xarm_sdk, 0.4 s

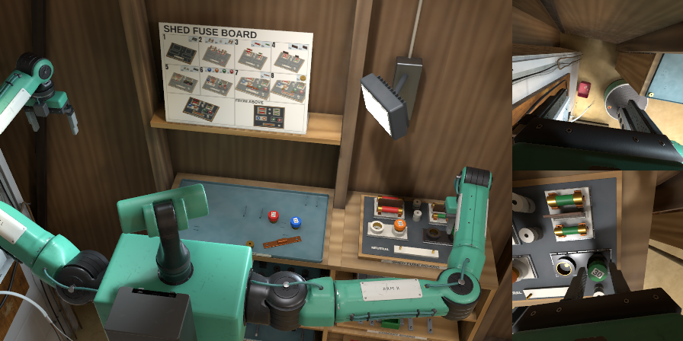R 504 -727 68, 0 0 -100, 8 -100 0, 41. L 499 476 342, 0 0 -100, 0 -100 0, 110. Base. Camera -673 -312 1387, 71 12 -69, 15 -99 -2
right.set_servo_cartesian([504.3, -726.9, 68.3, 179.9, 0.0, 4.6])
right.set_gripper_position(317)
left.set_servo_cartesian([499.5, 476.1, 342.1, -180.0, 0.1, 0.0])
left.set_gripper_position(850)
base.move(0.0, 0.0, 0.0)

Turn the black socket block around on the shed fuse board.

right.set_servo_cartesian([504.4, -726.9, 85.6, 180.0, 0.1, 5.1])
left.set_servo_cartesian([499.4, 476.2, 342.1, -180.0, 0.1, 0.0])
base.move(0.0, 0.1, 0.0)
